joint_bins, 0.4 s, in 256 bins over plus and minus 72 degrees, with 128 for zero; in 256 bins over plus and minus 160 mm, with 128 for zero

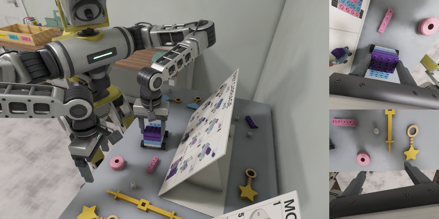R joints 123 53 -124 124 -78 74 29, 358 -210 112, 0 0 -100, 57 -82 0, 98. L joints 102 17 -104 109 -82 76 -145, 355 7 86, 1 0 -100, -82 -57 0, 63. Torso joints 308. Base. Camera 744 -332 574, -55 57 -61, 72 70 0

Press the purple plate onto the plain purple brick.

128 128 128 128 128 128 128 226 126 128 127 128 126 127 128 122 128 128 128 128
